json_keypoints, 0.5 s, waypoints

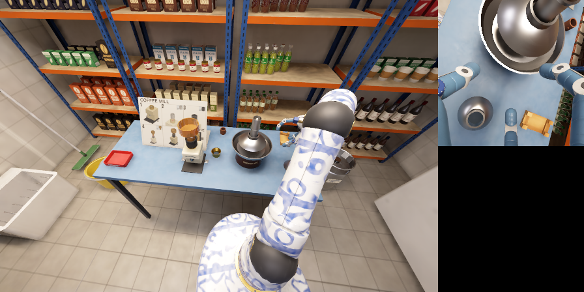R 509 -257 224, 23 49 -84, 93 -38 3, 83, tips 0 -52 147, 42 24 147, -41 24 147. Base. Camera 18 139 752, 67 -10 -74, -14 -99 0
{"arm": {"points": [481.4, -316.4, 325.0, 461.3, -237.7, 222.8, 556.5, -276.7, 225.9], "thumb": [0.0, -51.9, 147.0], "index": [42.1, 24.3, 146.8], "middle": [-41.4, 24.0, 146.8]}, "base": [0.0, 0.0, 0.000]}

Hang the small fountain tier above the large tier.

{"arm": {"points": [463.9, -344.0, 274.0, 433.0, -305.9, 156.4, 514.3, -332.4, 157.6], "thumb": [0.0, -44.1, 146.5], "index": [35.5, 20.2, 146.2], "middle": [-35.5, 21.0, 146.1]}}
